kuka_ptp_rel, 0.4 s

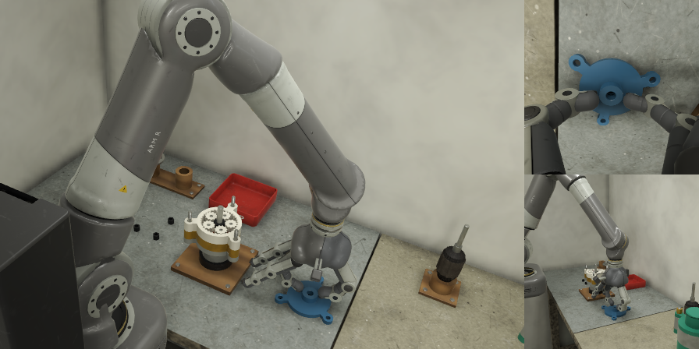R joints 16 21 -26 123 3 45 -163, 402 -271 25, 0 0 -100, -17 98 0, 30, tips 0 -28 158, 30 124 157, 0 25 160, -30 125 157. Torso joints 654. Camera -376 -415 853, 77 28 -58, 41 -90 11

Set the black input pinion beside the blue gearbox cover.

PTP_REL {A1 -2.27, A2 -7.08, A3 -1.94, A4 -2.41, A5 -8.66, A6 10.13, A7 2.05}
GRIP(17.2)
SET_thumb({thumb_x 0.0, thumb_y 2.4, thumb_z 0.0})
SET_middle({middle_x 0.0, middle_y -3.7, middle_z 0.0})
